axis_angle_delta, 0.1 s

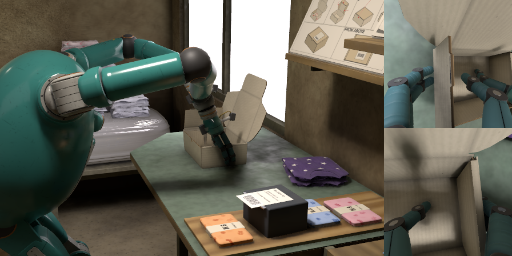R 575 -94 24, 35 -12 -93, -8 -99 10, 67, tips 0 -42 145, 12 42 147, -12 42 147. L 586 74 86, 33 -29 -90, -12 -96 27, 51, tips 0 34 146, 12 -35 147, -12 -34 147. Base. Camera -38 -1553 571, 31 91 -27, 95 -32 0

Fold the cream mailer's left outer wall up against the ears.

right position: -0.2 -0.1 -1.1; rotation: -0.85 0.51 0.14 1.8; gripper: 6.8; thumb: 0.0 -0.4 0.1; index: 0.0 -0.2 0.0; middle: 0.0 -0.3 0.0
left position: 0.2 -1.8 0.5; rotation: -0.91 -0.25 -0.33 4.5; gripper: 6.3; thumb: 0.0 0.3 0.0; index: 0.0 -0.5 0.0; middle: 0.0 -0.8 0.0
base: 0.0 0.0 0.0
